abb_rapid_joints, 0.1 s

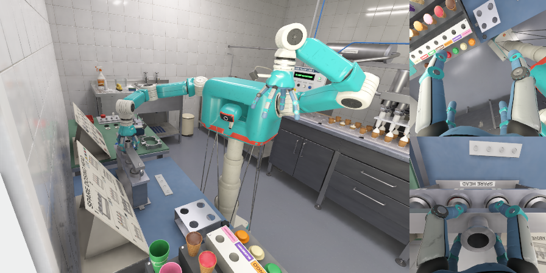R joints 62 56 -59 81 81 -87 10, 528 -331 239, 0 1 -100, 90 44 1, 55, tips 0 -34 123, 34 0 123, 0 34 123, -34 0 123. L joints 100 77 -59 99 -63 115 -37, 391 321 572, 0 0 -100, 0 -100 0, 126, tips 0 73 123, 73 0 123, 0 -73 123, -73 0 123. Torso joints 553. Base. Camera 1037 540 736, -73 -56 -39, -63 77 8
T_ROB_R: MoveAbsJ [62.2,55.7,-59.4,81.3,80.7,-87.4,9.7], vmax, fine, tool0;
T_ROB_R: g_MoveTo 55.2;
T_ROB_R: Set_thumb [0.0,-34.2,122.5];
T_ROB_R: Set_index [34.4,0.0,122.6];
T_ROB_R: Set_middle [0.0,34.4,122.6];
T_ROB_R: Set_ring [-34.5,0.0,122.5];
T_ROB_L: MoveAbsJ [99.9,77.3,-58.6,99.5,-63.0,114.9,-37.5], vmax, fine, tool0;
T_ROB_L: g_MoveTo 126.1;
T_ROB_L: Set_thumb [0.0,72.7,123.1];
T_ROB_L: Set_index [72.8,0.0,123.1];
T_ROB_L: Set_middle [0.0,-72.8,123.1];
T_ROB_L: Set_ring [-72.8,0.0,123.1];
Set_torso [553.5];
Set_base [0.0,0.0,0.0];

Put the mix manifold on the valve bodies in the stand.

T_ROB_R: MoveAbsJ [62.2,55.7,-59.3,81.2,80.8,-87.5,9.6], vmax, fine, tool0;
T_ROB_R: g_MoveTo 42.0;
T_ROB_R: Set_thumb [0.0,-31.2,121.6];
T_ROB_R: Set_index [29.4,0.0,121.1];
T_ROB_R: Set_middle [0.0,29.4,121.1];
T_ROB_R: Set_ring [-29.5,0.0,121.1];
Set_base [-0.1,0.0,0.0];
